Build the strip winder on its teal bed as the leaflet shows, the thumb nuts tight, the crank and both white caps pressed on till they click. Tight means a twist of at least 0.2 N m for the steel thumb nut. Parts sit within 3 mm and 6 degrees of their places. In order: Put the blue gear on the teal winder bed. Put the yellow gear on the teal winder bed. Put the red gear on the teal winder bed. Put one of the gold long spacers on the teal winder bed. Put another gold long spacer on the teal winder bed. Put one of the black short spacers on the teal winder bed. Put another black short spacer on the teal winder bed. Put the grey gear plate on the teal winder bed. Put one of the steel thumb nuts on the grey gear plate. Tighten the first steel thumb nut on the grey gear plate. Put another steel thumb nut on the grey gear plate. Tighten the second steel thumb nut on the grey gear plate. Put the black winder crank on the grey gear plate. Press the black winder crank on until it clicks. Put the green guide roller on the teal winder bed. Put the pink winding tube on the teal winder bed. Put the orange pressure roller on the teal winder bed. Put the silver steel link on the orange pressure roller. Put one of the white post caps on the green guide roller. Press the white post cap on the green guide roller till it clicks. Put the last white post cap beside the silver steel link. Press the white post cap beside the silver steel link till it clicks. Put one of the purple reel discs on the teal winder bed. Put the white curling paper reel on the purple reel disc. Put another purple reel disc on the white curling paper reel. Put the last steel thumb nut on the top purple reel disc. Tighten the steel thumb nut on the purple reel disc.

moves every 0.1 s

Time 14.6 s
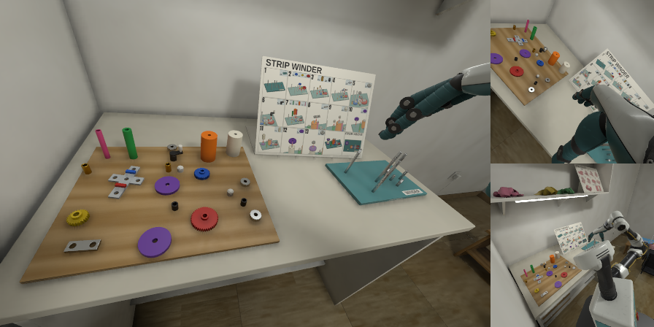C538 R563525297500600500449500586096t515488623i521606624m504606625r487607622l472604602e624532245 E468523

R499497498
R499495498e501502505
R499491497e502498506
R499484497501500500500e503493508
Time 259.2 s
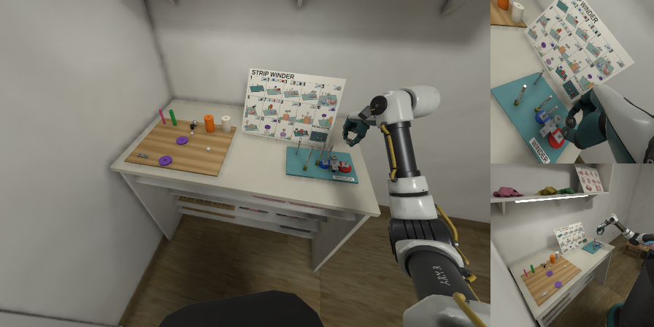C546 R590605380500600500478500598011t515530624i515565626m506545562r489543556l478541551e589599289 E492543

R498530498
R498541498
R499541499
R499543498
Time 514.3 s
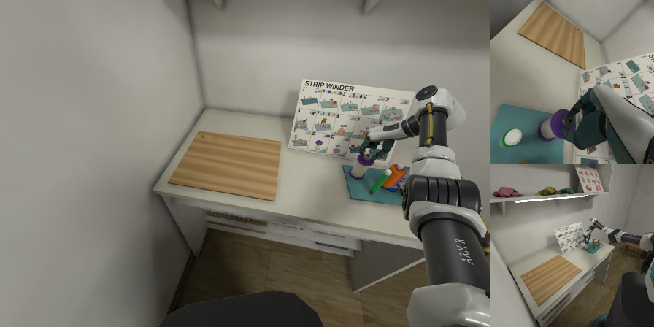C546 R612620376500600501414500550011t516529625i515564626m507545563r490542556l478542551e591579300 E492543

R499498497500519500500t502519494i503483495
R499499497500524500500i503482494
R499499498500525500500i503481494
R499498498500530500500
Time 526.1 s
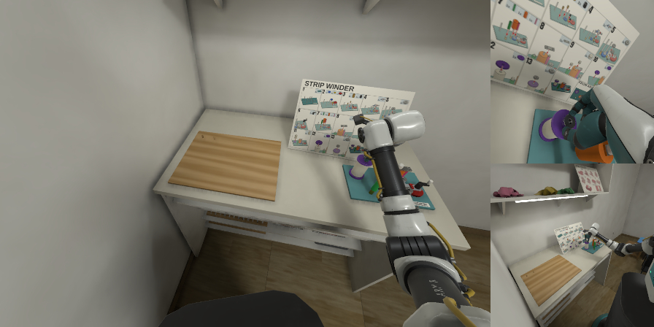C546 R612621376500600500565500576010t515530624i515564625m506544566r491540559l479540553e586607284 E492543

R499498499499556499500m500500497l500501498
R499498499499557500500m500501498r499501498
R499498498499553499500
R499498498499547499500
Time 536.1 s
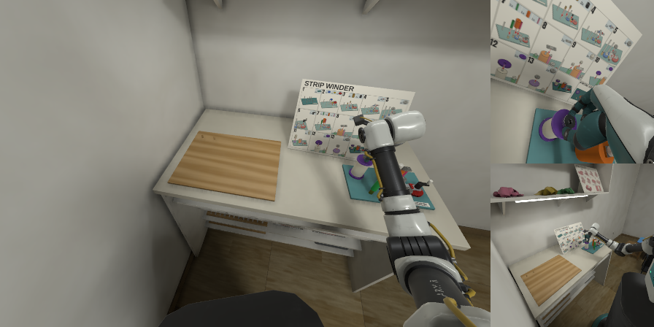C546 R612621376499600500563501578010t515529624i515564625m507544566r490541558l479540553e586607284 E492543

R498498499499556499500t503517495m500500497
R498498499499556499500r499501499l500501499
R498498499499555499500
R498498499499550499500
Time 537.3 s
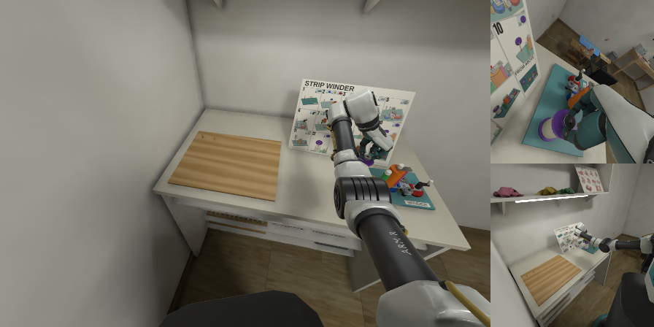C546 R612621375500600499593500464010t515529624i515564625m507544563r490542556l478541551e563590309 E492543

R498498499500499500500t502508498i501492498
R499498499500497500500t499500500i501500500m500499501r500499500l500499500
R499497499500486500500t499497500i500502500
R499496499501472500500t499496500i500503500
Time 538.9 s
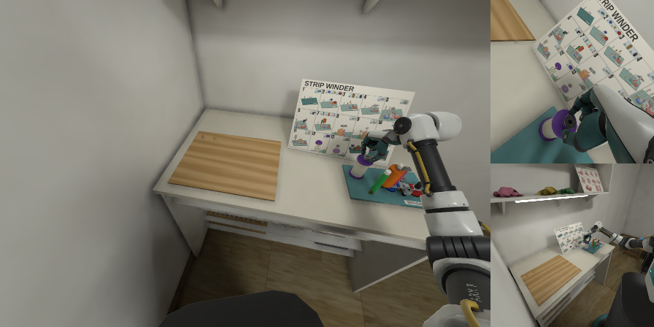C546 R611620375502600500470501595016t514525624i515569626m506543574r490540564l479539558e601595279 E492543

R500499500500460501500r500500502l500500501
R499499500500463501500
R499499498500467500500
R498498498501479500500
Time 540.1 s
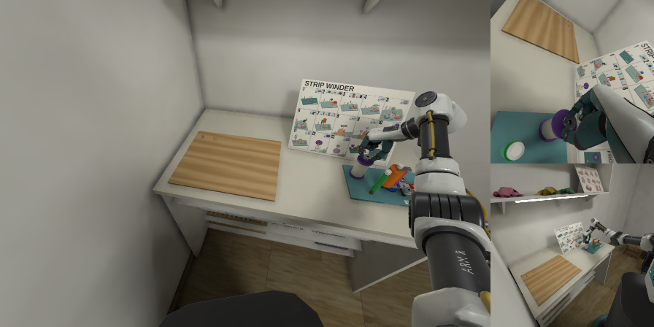C546 R612621375500600500421500561012t514527625i515565626m506543574r490540566l479539559e594585295 E492543

R499498498500505500500t501509498i501492498m500500498r500500498l500501499
R500499499500517499500t502515496i502485495m500500497r500500497l501500497
R500498498500531499500t502517495i502484495l501501497
R499498497500538500500t502517495m500500497r500500497
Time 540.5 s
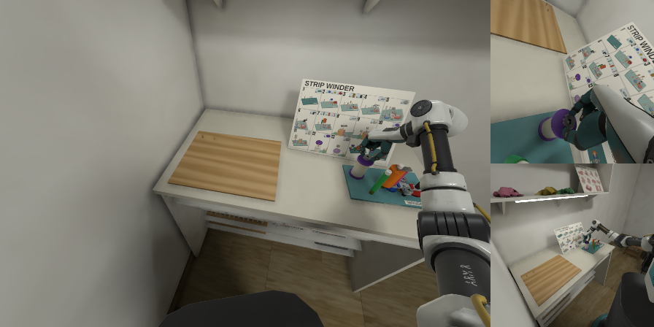C546 R612621375501600499443501582010t513529624i515564625m506543572r490540563l479540557e598590287 E492543

R499498497501541501500t503517495m500500497r500500497l501500498
R498498498501543500500i502483495m500500497l500500498
R498498499500546500500i503483495m500500497r500500497l500500498
R498498499500549500500
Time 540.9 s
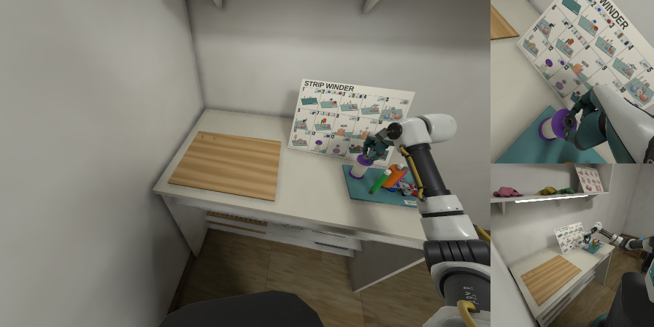C546 R612621376500600500503500600010t513530624i515564625m506544568r490540560l479540554e601598277 E492543

R498499499500551500500t505516496m500500497r500501497l500501498
R498499499500554500500
R498498499499556500500m500500497r500501498l500501498
R498498499499557499500
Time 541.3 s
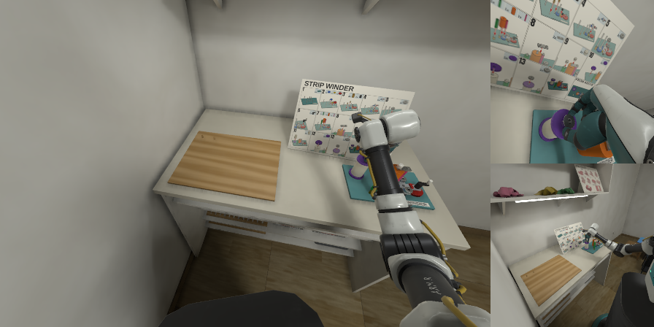C546 R612621376499600500572501570010t514529624i516564625m506544565r490541557l478541552e586607284 E492543

R498499500499557499500
R498499500499557499500t504517495m500501498r499501499l500501499
R498498499499554499500
R498498500499548499500
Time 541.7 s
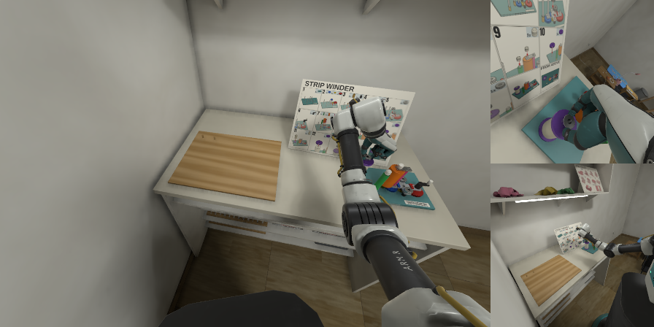C546 R612621375500600501600500499011t513529624i516564625m506545563r490542556l478542551e569602300 E492543

R498498500499544500500
R498498499499530500500
R498498499499513500500t507517495i502485495r500501499
hold
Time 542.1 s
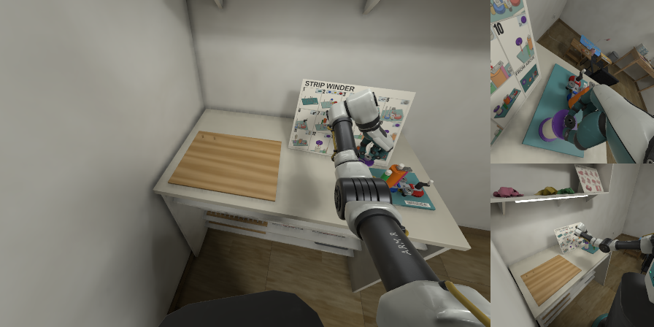C546 R612621375500600500593500464011t513529624i516564625m506545562r490542556l478542551e563590309 E492543

hold
R498498499500498500500t505516495i501486495
R498498499500494500500t502507498i500494498
R499497499500481500500t499499500i501500500
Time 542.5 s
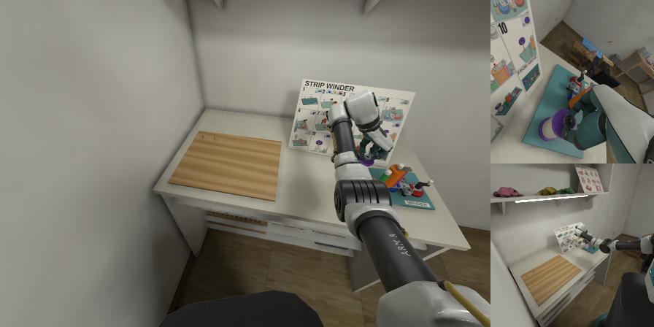C546 R612621375500600500596500470011t514529624i515565625m506545562r490543556l478542551e563591309 E492543

R499495499500467500500t499497500i501502500
R499495499500457500500t500496500i501503500
R499496498500451500500t500497500
R499498498500447500500m500500501r500499501l500500501
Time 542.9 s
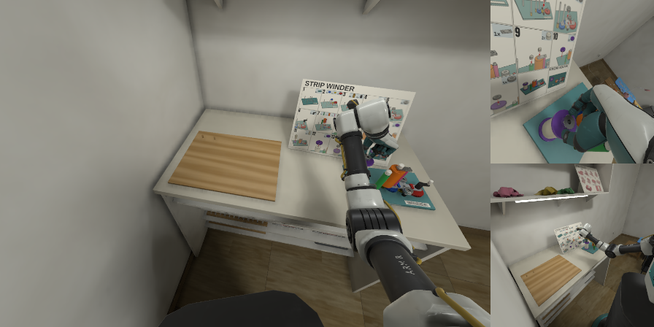C546 R612620375500600499594500533017t514525624i516568625m506545562r490543556l478542551e571604297 E492543

R500498498500444500500i499501500m500499506r500499504l500498504
R500497499500444501500t501500500m500500507r500499503l500499503
R499497499501444501500m500500507r500499506l501498505
R498498499501445501500m500500506l500500503
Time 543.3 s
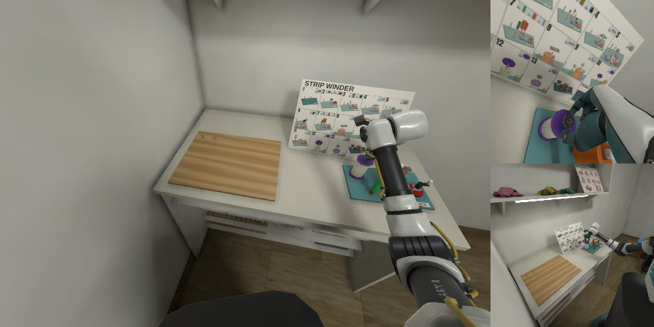C546 R612620375501600499541500591017t515525624i516569625m506544570r490541561l478540556e590605282 E492543

R499498499500446501500m500499504r500500504l500500503
R500497499500449501500m500500503r500500502l500500502
R500497499501453502500r500500502
R500497499501455502500r500500502
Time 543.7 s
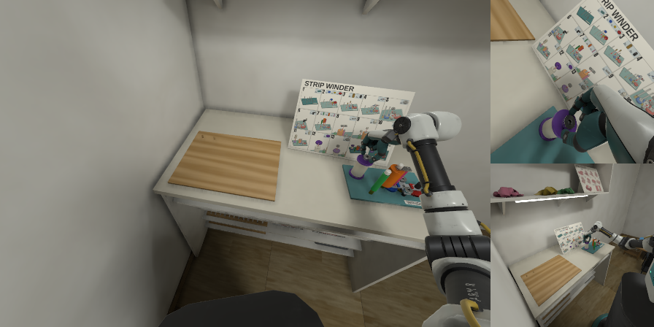C546 R611620375501600499471501596017t515525624i516569625m506544574r490541564l478540558e601596278 E492543

R501498499500458501500r500500502l501500501
R500499500500461501500
R499501499500465501500
R498500499501472500500l500499501
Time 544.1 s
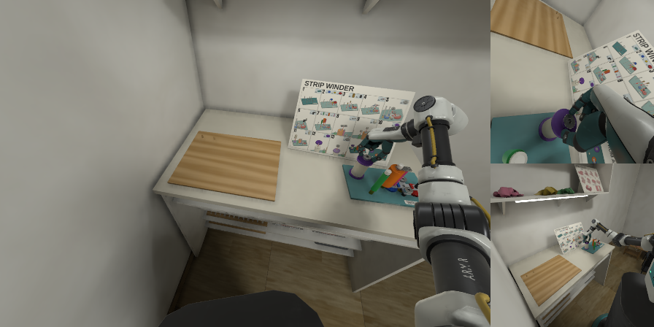C546 R612621376500600500426500567017t515525624i516569625m506544574r490541566l479540559e596588291 E492543

R498498498501484500500
hold
hold
hold
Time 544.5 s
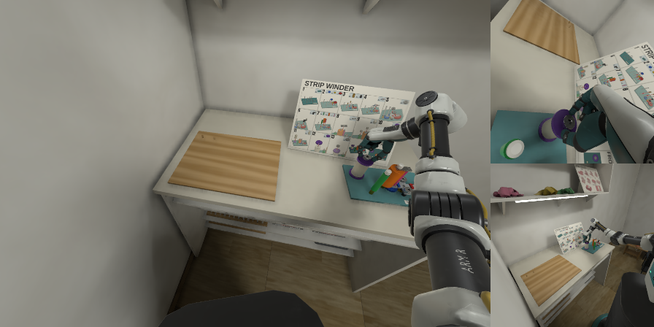C546 R612621376500600500420500560017t515525624i516569625m506544574r490541566l478539560e594584295 E492543

hold
Rt500504500i499496500
R498498498500502500500
R498498498500503500500t500504500i500495500
R499498498500505499500t500499500i500494500
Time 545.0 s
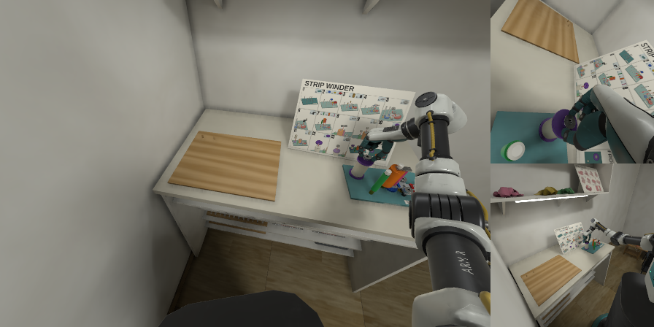C546 R612621375500600500421500562013t515527624i515566626m506544574r490541566l478539560e594585294 E492543

R500498498500517499500t501503499i501496499
R500499498500529500500t501510497i501491497m500500498r500500498l501500498
R500499497500536500500t502517496i502486495m500500497r500500497
R499498498500540500500t502517495i502484494l501501497
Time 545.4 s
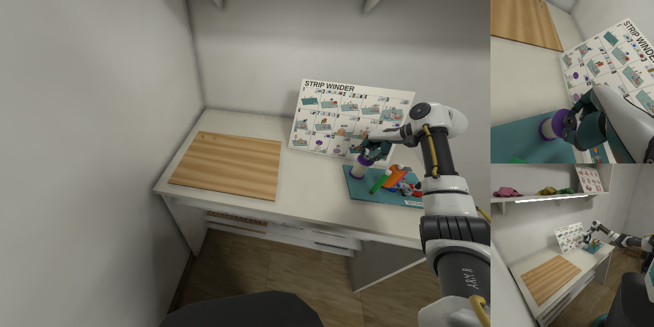C546 R612621375501600499447501585011t514529624i515565625m507544572r490541564l479539558e600592284 E492543

R498498498500543500500t503516496i503483495m500500497r500500497
R498498499501546500500m500500497r500500497l501500497
R498498499501548500500m500500497l500500498
R498498499500551500500m500500497r500500497l500500498
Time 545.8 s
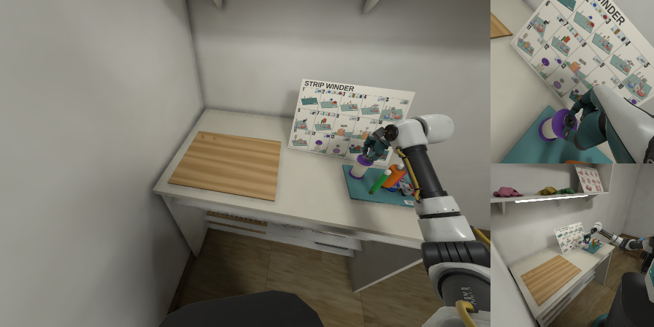C546 R612621376500600500509500600010t513530624i516564625m507544569r490540561l479540555e599600277 E492543

R499498499500554500500m500500497l500500498
R499498499499556499500
R499498499499557499500t504516495m500500497r500501497l500501498
R498498499499557499500
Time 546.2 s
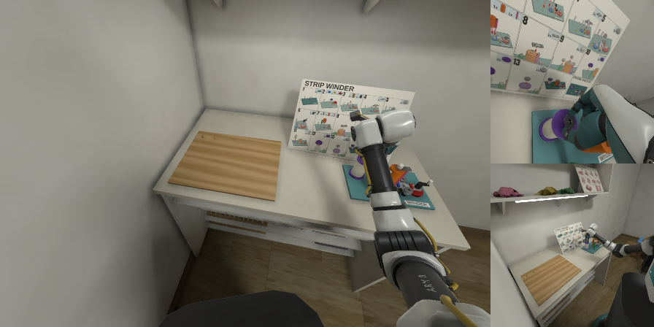C546 R612621375499600500577501564010t514529624i516564625m507544565r490541559l479540553e581607288 E492543

R498498499499557499500
R498498499499554499500m500501498r500501499l500501499
R498498499499549499500
R498498499499544500500
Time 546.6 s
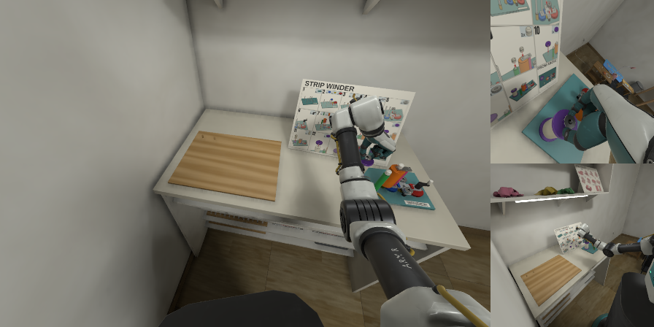C546 R612621375500600501600501492011t513529624i516563625m507545563r490542557l478541551e566599303 E492543

R498497498499531500500t506517495i502485495r499501499
R498497498499515500500
hold
hold
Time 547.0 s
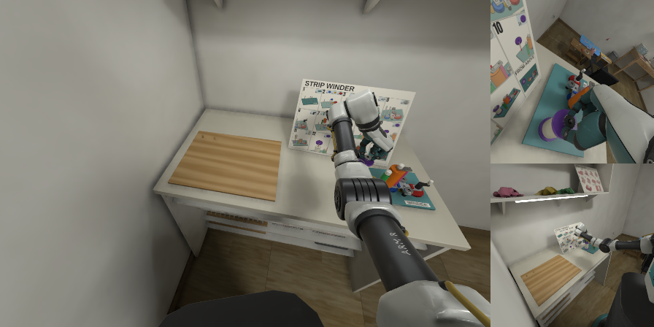C546 R612621375499600500593500464011t515529624i516564625m507545562r490543556l478542551e563590309 E492543

hold
hold
hold
R499497500
hold
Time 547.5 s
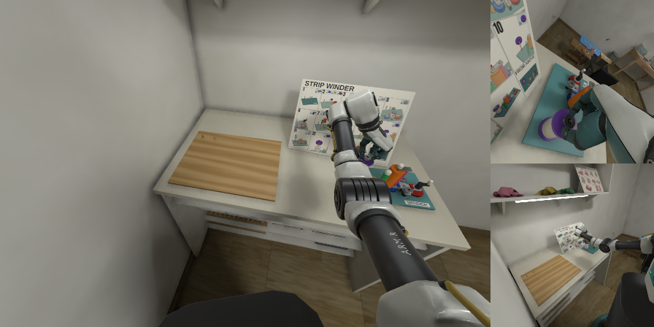C546 R612621375499600500594500465011t516529624i516564625m507545562r489543556l478542551e563590309 E492543

R499497500
hold
hold
R499498500500498500500t502511497i501488496
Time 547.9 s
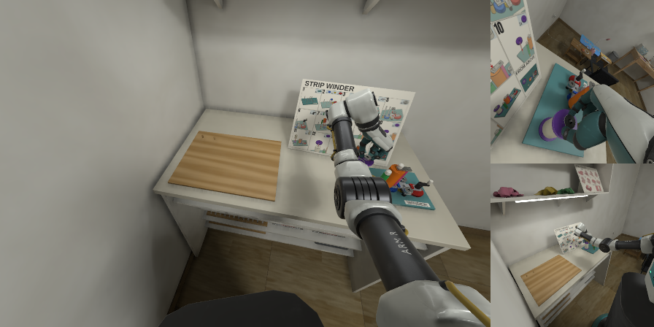C546 R612621375499600499594500465011t516529624i516564625m507545562r489543556l478542551e563590310 E492543

R499497500500494500500t500503499i500497499
R499496499501481500500t500498500i500501500
R499495499501467500500t500496500i501503500
R499495498500458500500t500496500
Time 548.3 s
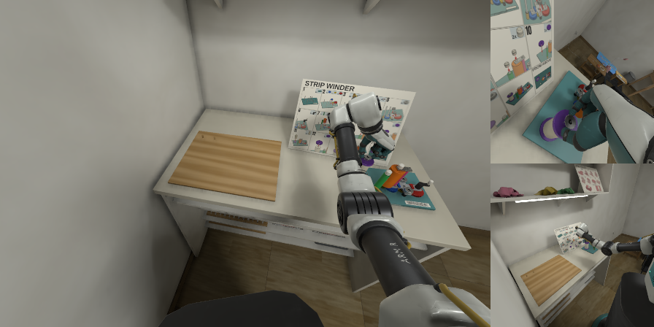C546 R612620376499600500600501497015t516527624i516567626m507545562r489543556l478542551e565597304 E492543

R500496498500451500500
R500497498500446500500t500499500i500501500m500499502r500499502l500500502
R499498498500445500500m500499507r500500504
R499498498501444500500m500498507r500499504l501498505
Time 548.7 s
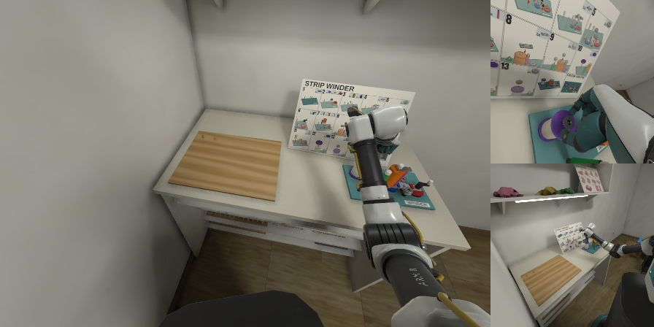C546 R612620376500600499580501560017t515525624i516568625m507544565r490542558l478541553e579607290 E492543

R499498499501444501500m500499507r500498507l501499503
R499498499500444501500i499500500m499500505
R499498499500447501500m499500504r500499504l500500502
R499497499501449501500r500500502
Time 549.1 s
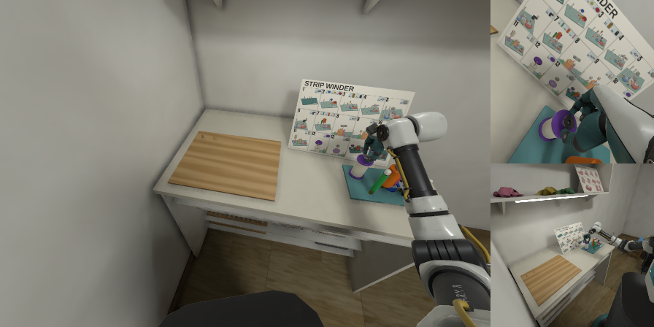C546 R611620376502600499504501600016t515525624i515569626m506543573r490540565l478540557e597601278 E492543

R500497499501452502500
R501497499500454502500m500501501l500500502
R501499499500458501500
R499500499501462501500
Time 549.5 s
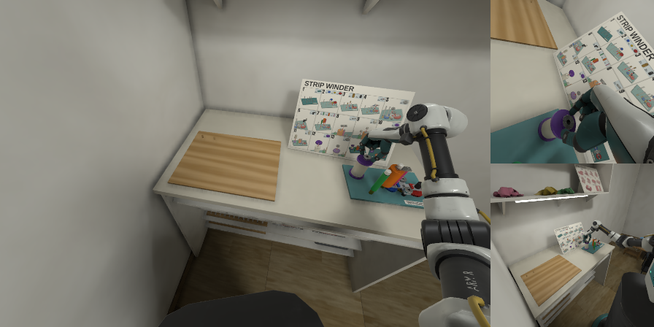C546 R612620376501600499444501583017t515525624i515569626m506544574r490540566l478540559e599592284 E492543

R499501499501466500500l501499501
R498499499500471500500
R498498498500484500500
hold
